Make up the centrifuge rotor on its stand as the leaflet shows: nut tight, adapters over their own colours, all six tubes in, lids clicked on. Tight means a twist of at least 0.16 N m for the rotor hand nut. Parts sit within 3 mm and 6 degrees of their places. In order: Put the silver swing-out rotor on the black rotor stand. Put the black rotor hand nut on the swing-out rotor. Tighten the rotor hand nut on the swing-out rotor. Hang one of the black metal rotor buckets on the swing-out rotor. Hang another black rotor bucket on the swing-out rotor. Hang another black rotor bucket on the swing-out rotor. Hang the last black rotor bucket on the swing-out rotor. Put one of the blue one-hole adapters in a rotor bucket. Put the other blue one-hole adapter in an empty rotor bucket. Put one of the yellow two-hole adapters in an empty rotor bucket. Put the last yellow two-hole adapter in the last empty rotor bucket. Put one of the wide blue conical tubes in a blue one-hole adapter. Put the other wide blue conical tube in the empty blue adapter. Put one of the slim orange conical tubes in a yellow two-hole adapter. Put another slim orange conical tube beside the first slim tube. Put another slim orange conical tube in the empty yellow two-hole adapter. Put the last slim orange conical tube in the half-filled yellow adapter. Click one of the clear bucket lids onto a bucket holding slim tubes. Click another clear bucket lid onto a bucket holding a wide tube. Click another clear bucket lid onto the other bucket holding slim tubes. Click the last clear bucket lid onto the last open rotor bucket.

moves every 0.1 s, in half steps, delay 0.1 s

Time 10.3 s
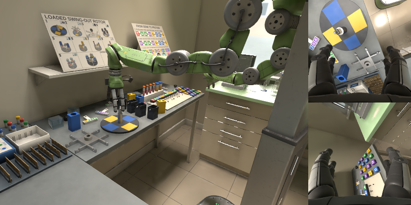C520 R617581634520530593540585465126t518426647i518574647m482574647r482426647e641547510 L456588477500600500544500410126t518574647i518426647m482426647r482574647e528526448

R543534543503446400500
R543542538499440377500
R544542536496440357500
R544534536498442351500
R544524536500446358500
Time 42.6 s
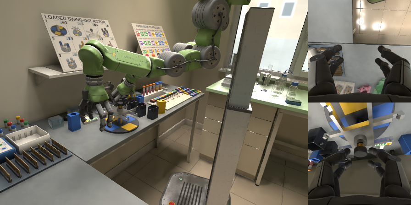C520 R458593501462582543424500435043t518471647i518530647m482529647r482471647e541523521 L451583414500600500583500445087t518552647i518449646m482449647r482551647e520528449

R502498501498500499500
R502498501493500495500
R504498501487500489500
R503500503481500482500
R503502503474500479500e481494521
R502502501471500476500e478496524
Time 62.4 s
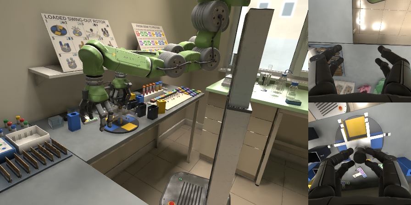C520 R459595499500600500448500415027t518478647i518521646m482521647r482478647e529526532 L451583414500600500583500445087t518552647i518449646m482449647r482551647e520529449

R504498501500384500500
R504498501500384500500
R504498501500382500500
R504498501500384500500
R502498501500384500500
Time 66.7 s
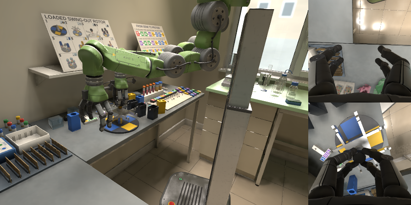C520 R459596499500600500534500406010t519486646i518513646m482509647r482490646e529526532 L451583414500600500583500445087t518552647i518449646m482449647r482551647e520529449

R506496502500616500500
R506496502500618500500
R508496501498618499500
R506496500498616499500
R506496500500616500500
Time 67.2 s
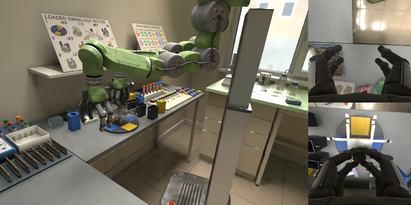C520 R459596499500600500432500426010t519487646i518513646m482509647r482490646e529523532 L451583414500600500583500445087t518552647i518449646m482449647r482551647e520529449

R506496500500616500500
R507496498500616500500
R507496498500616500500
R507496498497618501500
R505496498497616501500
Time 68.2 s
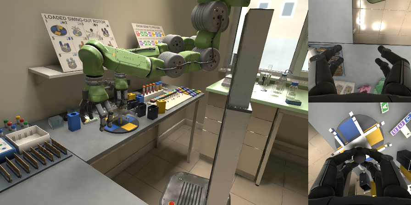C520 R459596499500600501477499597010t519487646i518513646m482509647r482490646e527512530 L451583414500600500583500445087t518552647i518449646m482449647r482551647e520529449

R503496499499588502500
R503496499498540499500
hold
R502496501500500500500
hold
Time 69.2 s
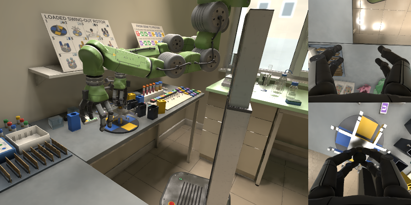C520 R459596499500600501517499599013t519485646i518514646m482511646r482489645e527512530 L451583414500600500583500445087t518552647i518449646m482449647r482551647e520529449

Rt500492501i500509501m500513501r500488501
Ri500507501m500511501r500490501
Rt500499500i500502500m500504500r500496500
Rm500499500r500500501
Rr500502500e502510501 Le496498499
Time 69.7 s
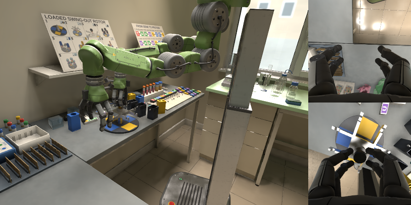C520 R459596499500600501516499599028t519478647i518522647m482523647r482477647e527512530 L451583414500600500583500445087t518552647i518449646m482449647r482551647e520529449

Rm500498500
R504498501500470500500
R504496500500424500500
R506498500500394500500
R504500501500386500500
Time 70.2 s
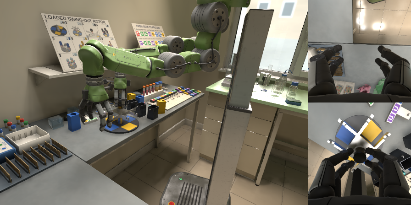C520 R459596499500600501470499595027t519478647i518522646m482521647r482478647e528516531 L451583414500600500583500445087t518552647i518449646m482449647r482551647e520529449

R503500503500386500500
R503498503500384500500
R504498501498384499500
R504498501498386499500
R504498501499384502500
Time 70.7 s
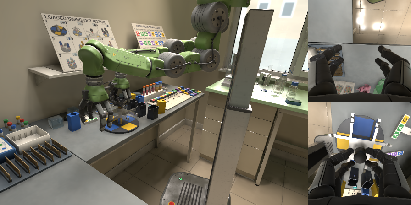C520 R459596499500600500402500519027t519478647i518522646m482521647r482478647e529520531 L451583414500600500583500445087t518552647i518449646m482449647r482551647e520529449

R504498501499384502500
R504498501500384500500
R502498501500386500500
R504498501500384500500
R504498501500386500500
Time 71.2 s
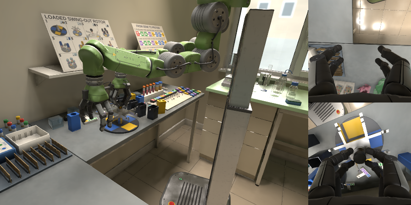C520 R459596499500600499437499422027t519478647i518522646m482521647r482478647e529523532 L451583414500600500583500445087t518552647i518449646m482449647r482551647e520529449

R503498503500384500500
R502498501500384500500
R502498501500386500500
R504498501499386502500
R506498502499384502500
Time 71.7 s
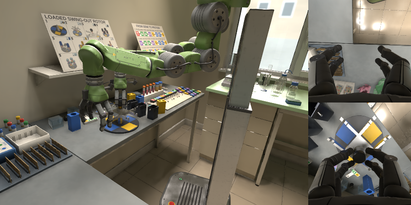C520 R459596499500600499538499407027t519478647i518522646m482521647r482478647e529526532 L451583414500600500583500445087t518552647i518449646m482449647r482551647e520529449

R504498501500384500500
R502498501502386501500
R504498501500386500500
R504498501500384500500
R502498501499384502500
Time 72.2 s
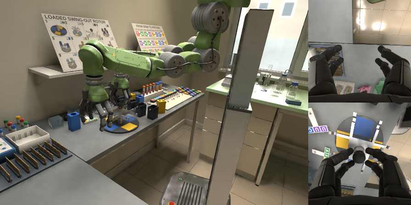C520 R459596499501600500599499490027t519478647i518522646m482521647r482478647e529528531 L451583414500600500583500445087t518552647i518449646m482449647r482551647e520529449

R504498501499384502500
R506498502500386500500
R504498501500414500500
R502498501500460500500
hold
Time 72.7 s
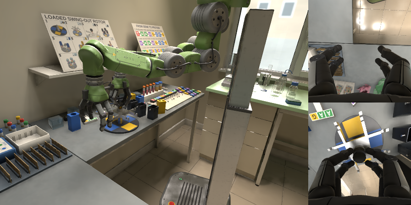C520 R459596499501600500576499566027t519478647i518522646m482521647r482478647e529529531 L451583414500600500583500445087t518552647i518449646m482449647r482551647e520529449

hold
Rr500501500
Rt500505500i500495500m500495500r500505500
hold
Rt500505500i500495500m500495500r500505500
Rt500505500i500495500m500495500r500505500
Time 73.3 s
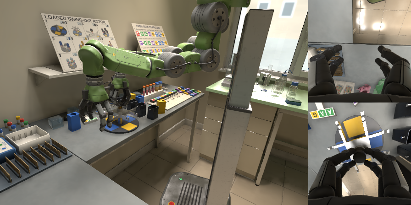C520 R459596499501600500576499565018t519483647i518518647m482517647r482483647e529529531 L451583414500600500583500445087t518552647i518449646m482449647r482551647e520529449

Rt500505500i500495500m500495500r500505500
Rt500505500i500495500m500495500r500505500
Rt500499500i500500499m500495500r500503500
Rt500504498i500494498m500495498r500505498
Rt500509496i500487495m500488495r500512495
Rt500512495i500484494m500487494r500515493
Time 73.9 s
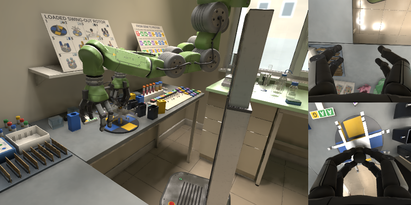C520 R459596499501600500576499565012t519486647i518515647m482512646r482488647e529529531 L451583414500600500583500445087t518552647i518449646m482449647r482551647e520529449

Rr500513494
hold
R504496501500530500500
R504496501500576500500r500511496
R504496501499586502500
R504496501499564502500t499510496i500485494m500488495r500511495
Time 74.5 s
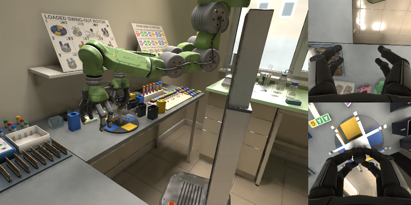C520 R459596499501600500593499536011t519487646i518514646m482511646r482489646e529528531 L451583414500600500583500445087t518552647i518449646m482449647r482551647e520529449

R504496501500544500500m500489495
R504496501500538500500i500486494
R504496501500538500500
R504496501500538500500
R504496501500558500500
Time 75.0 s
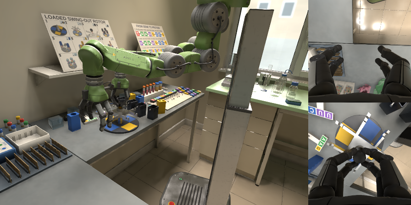C520 R459596499501600500600499495010t519487646i518514646m482511646r482489646e529527531 L451583414500600500583500445087t518552647i518449646m482449647r482551647e520529449

R504496501500588500500
R506496502500608500500
R506496502499616502500i500485494m500488495
R506496502499616502500t499512495i500484493m500487494r500514494
R506496502500616500500t499513494i500481492m500485493r500515493
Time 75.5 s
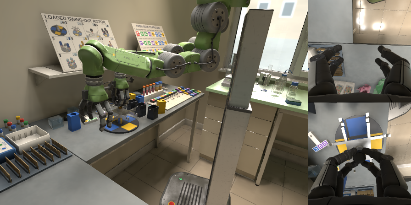C520 R459596499500600500559500419010t519487646i518514646m482511646r482489646e529525532 L451583414500600500583500445087t518552647i518449646m482449647r482551647e520529449

R506496502498616499500t499514493i500481491m500484492r500516492e494490498
R506496502498616499500
R506496502500614500500t499514494
R506496500500616500500
R506496500500616500500
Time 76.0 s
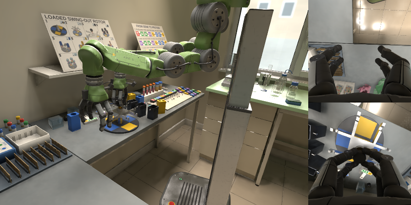C520 R459596499500600500457500410009t519488646i518513646m482510646r482490645e529522532 L451583414500600500583500445087t518552647i518449646m482449647r482551647e520529449

R506496500500616500500
R506496500500616500500e499500497 Le496498499
R506496500500614500500
R504496500500614500500
R504496500500616500500
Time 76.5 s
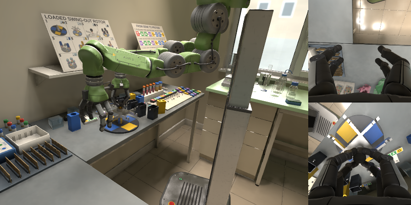C520 R459596499500600500400500495009t519488646i518513646m482510646r482490645e528519531 L451583414500600500583500445087t518552647i518449646m482449647r482551647e520529449

R505496498499616502500
R504496500499616502500
R504496500500616500500
R503496499500616500500
R503496499500616500500
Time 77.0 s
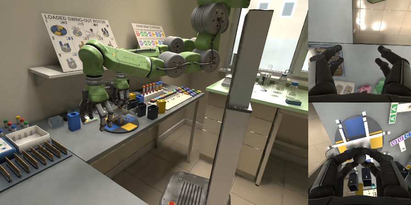C520 R459596499500600500448500586009t519488646i518513646m482510646r482490645e527513531 L451583414500600500583500445087t518552647i518449646m482449647r482551647e520529449

R504496500500614500500
R504496500500586500500r500515493
R502496501500540500500
hold
R504496501
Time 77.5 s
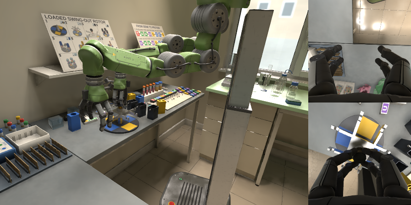C520 R459596499500600501517499598009t519488646i518513646m482510646r482490645e527513530 L451583414500600500583500445087t518552647i518449646m482449647r482551647e520529449

hold
Rt499508497i500487495m500490496r500508497
Rt500504499i500494498m500495498r500504499e498504499
Rt500500499i500499500m500499500r500501500
Rt500499500i500501500m500501500r500499500e500510500 Le496498499
Rt500499500i500501500m500501500
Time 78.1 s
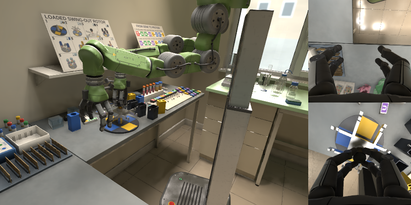C520 R459596499500600501517499599012t519487646i518515647m482511646r482489646e527514531 L451582414500600500583500445087t518552647i518449646m482449647r482551647e520529449

Rt500498500i500501499m500502499r500498499
Rt500497499i500503499m500503499r500497499
Rt499493500i500506500m500509500r500491500
Rt499492500i500507500m500510501r500489501
Rt499496501i500504501m500507501
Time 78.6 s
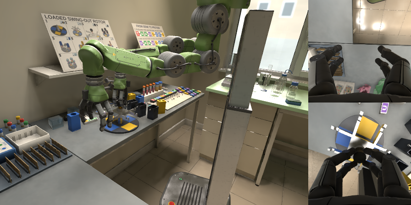C520 R459596499500600500517500599022t519481646i518520646m482517646r482483646e527515531 L451583414500600500583500445087t518552647i518449646m482449647r482551647e520529449

R504498501i500501500m500502500r500497500
Ri500499500r500500501
Rr500501500
R504498501500470500500
R504498501500424500500m500500501r500501500
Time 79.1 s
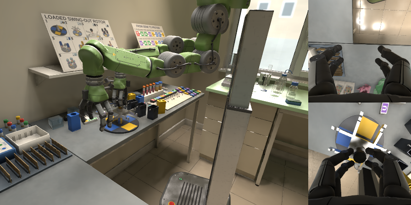C520 R459596499500600501509499600027t518479647i518522646m482521646r482478646e527515531 L451583414500600500583500445087t518552647i518449646m482449647r482551647e520529449

R504498501500394500500
R504498501499386502500
R504500501499384502500
R504500501500384500500
R503498503500384500500
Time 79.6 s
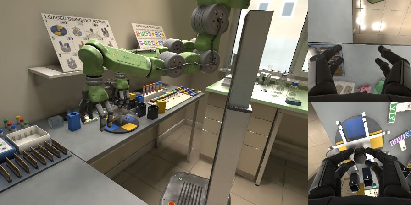C520 R459596499499600500419499558027t518479647i518522646m482522647r482479647e529519531 L451583414500600500583500445087t518552647i518449646m482449647r482551647e520529449

R503498503500384500500
R504498501500384500500
R504498501500384500500
R504498501500384500500
R504500501500384500500
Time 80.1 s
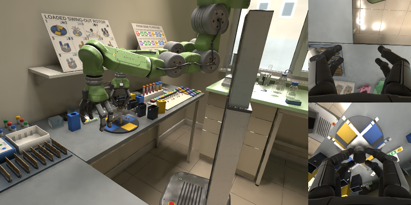C520 R459596499500600500410500456027t518479647i518522646m482521647r482479647e529523532 L451583414500600500583500445087t518552647i518449646m482449647r482551647e520529449

R502498501500386500500
R503498503500384500500
R504498501500384500500
R504498501500386500500
R504496501500384500500
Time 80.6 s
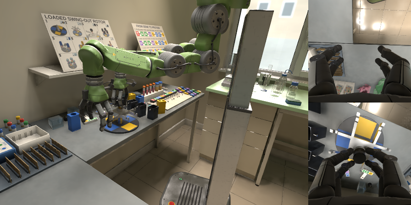C520 R459596499500600500496500400027t518479647i518522646m482521647r482479647e529526532 L451583414500600500583500445087t518552647i518449646m482449647r482551647e520529449

R502496501500384500500
R504498501500384500500
R504498501499386502500
R504500501499386502500
R504500501500384500500
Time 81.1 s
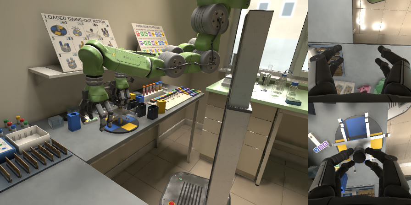C520 R459596499500600500586500449027t518479647i518522646m482521647r482479647e529529532 L451583414500600500583500445087t518552647i518449646m482449647r482551647e520529449

R504498501500384500500
R504498501500384500500
R502498501500384500500
R502496501499384502500
R504498501499416502500
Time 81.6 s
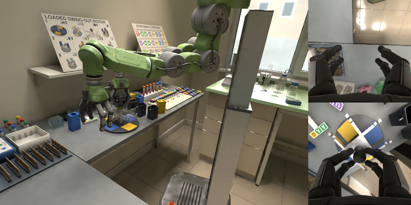C520 R459596499501600500586499552027t518479647i518522646m482521647r482479647e529530532 L451583414500600500583500445087t518552647i518449646m482449647r482551647e520529449

R504498501500460500500
Re499514497
Re501516498
hold
hold
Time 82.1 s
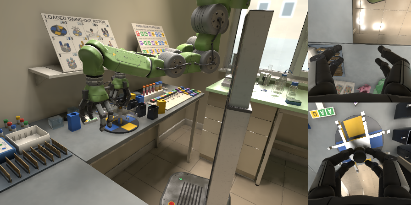C520 R459596499501600500575499566027t518479647i518522646m482521647r482479647e529532531 L451583414500600500583500445087t518552647i518449646m482449647r482551647e520529449

Rt500501500m500498500
Rt500506500i500495500m500494500r500505500
hold
Rt500506500m500494500r500505500
Rt500506500i500495500m500494500r500505500
Rt500501500i500495500m500494500r500505500
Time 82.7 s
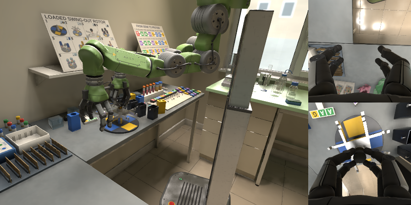C520 R459596499501600500575499566016t518485647i518517647m482515647r482484647e529532531 L451583414500600500583500445087t518552647i518449646m482449647r482551647e520529449

Ri500495500m500498499r500505500
Ri500501500r500505500
Rt500506498i500495498m500493497r500504498
Rt500512496i500488495m500486495r500511495
Rt500516493i500480491m500479491r500518491
Rt500515493i500479491m500478490r500519491
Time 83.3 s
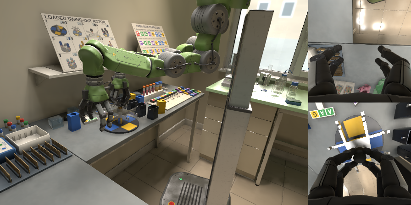C520 R459596499501600500575499566012t518487647i518514646m482512647r482488646e529532531 L451583414500600500583500445087t518552647i518449646m482449647r482551647e520529449

Ri500480491
R503496503500530500500m500482492
R503496503500576500500m500484492r500514493
R503496503500586500500
R503496503500564500500
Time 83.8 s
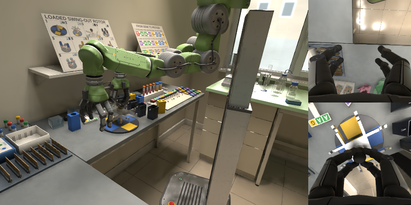C520 R459596499501600500593499536010t519487646i518514646m482509646r482491645e529532531 L451583414500600500583500445087t518552647i518449646m482449647r482551647e520529449

R503496503500544500500
R503496503500538500500
R505496504500538500500
R505496504500538500500
R505496504500538500500
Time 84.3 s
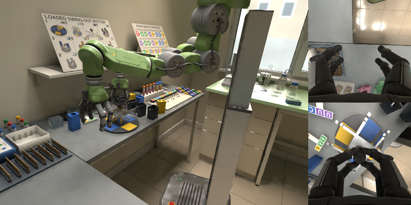C520 R459596499501600500600499495010t519487646i518513646m482509646r482491645e529531532 L451583414500600500583500445087t518552647i518449646m482449647r482551647e520529449

R505496504500538500500
R505496504500538500500
R505496504500536500500i501481491m501485493r501514493
R505496504500536500500
R505496504500538500500
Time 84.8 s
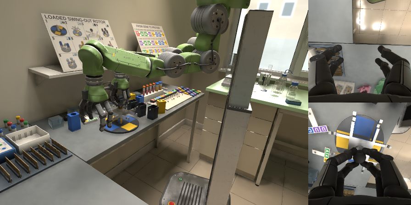C520 R459596499501600500592499461010t519487646i518514646m482509646r482491645e529530532 L451583414500600500583500445087t518552647i518449646m482449647r482551647e520529449

R506496502500558500500
R506496502500588500500
R507496503500608500500
R507496503500614500500
R507496503500614500500
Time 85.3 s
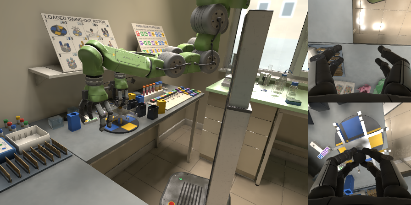C520 R459596499500600500542499409010t519487646i518513646m482509646r482491645e529528532 L451583414500600500583500445087t518552647i518449646m482449647r482551647e520529449

R508496501500616500500i501480491m501485494r501514494
R508496501500616500500t498515494i501480491m501485494r501514494
R508496501500614500500i501480491m501485494r501514494
R507496498500614500500i501480491m501485493r501514494
R507496498500616500500t499515493i501480490m501485492r501513493
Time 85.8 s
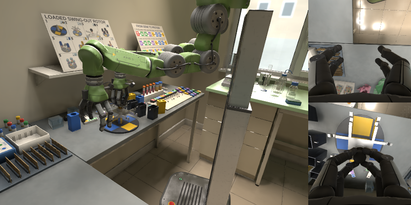C520 R459596499500600500440500420010t519487647i518514646m482509646r482491645e529525532 L451583414500600500583500445087t518552647i518449646m482449647r482551647e520529449

R507496498498616499500i501480490m501485492r501513493
R507496498497614501500i501480490m501485492r501513493
R505496498499614502500i501480491m501485493r501513494
R505496498500614500500i501480491m501485493r501513494
R503496497500616500500i501480491m502485493r501512494
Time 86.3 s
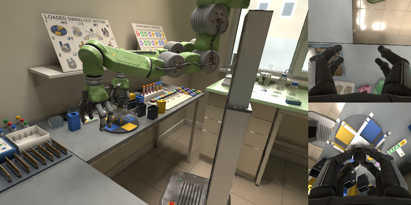C520 R459596499500600500401499513010t519487647i518513646m482509646r482492645e529520531 L451583414500600500583500445087t518552647i518449646m482449647r482551647e520529449

R503496497500618500500i501480491m502485493r502511495
R504498501500480500500m500483491r500511493
Rr500508495
Ri500479491m500485493r500511494
hold
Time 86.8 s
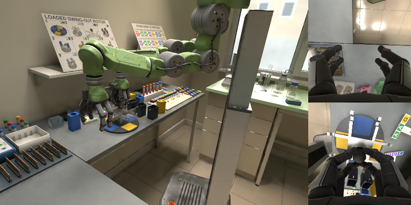C520 R459597500500600501407499536011t521488646i518515646m482505645r482494644e529519531 L451583414500600500583500445087t518552647i518449646m482449647r482551647e520529449

hold
R504496500500508500500e496502499
R504496500500514500500
R504496500500516500500
R504496500500516500500
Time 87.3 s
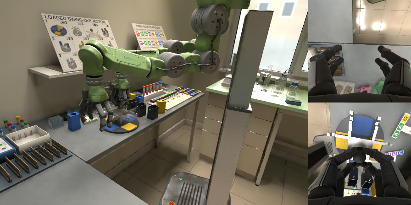C520 R459597500500600501409499542011t521488646i518515646m482505645r482494644e529520531 L451583414500600500583500445087t518552647i518449646m482449647r482551647e520529449

R504496500500518500500
R503498499500518500500
R503496499500518500500
R503496499499518502500i500481492m500485492r500510495
R503496499499518502500
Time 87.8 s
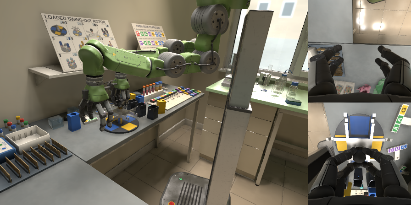C520 R459597500500600501417499555012t520486647i518514646m482506645r482495644e529519531 L451582414500600500583500445087t518552647i518449646m482449647r482551647e520529449

R503496499500518500500
R503496499500516500500
R503496499500512500500
R504498501500500500500t500517493r500507496
hold
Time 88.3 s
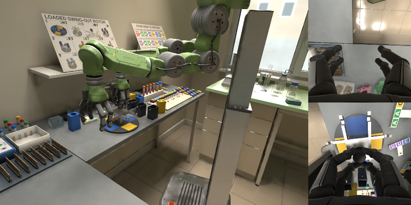C520 R459597500500600501423499564012t519485647i518513646m482507646r482497643e528519531 L451583414500600500583500445087t518552647i518449646m482449647r482551647e520529449

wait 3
Rt499514494i499485493m500486493r499507496
Rt500506498i500493498m500494498r500503499
Rt500499500i500501500m500501500r500499500
Rt500499500
Rt500499500i500502500m500502500r500498500
Rt500498500i500501500m500502500r500497500
Rt500496500i500504500m500504500r500493501
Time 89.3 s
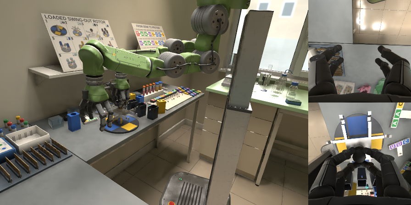C520 R459597500500600501422499563018t520483647i518517647m482510646r482495643e528519531 L451583414500600500583500445087t518552647i518449646m482449647r482551647e520529449

Rt499490499i500510500m500513500r500481502
Rt498484498i500518499m500518500r500471502
Rt499486500i500517500m500520501r500466501
Rt499492500i500509500r500483501
Rr500496500
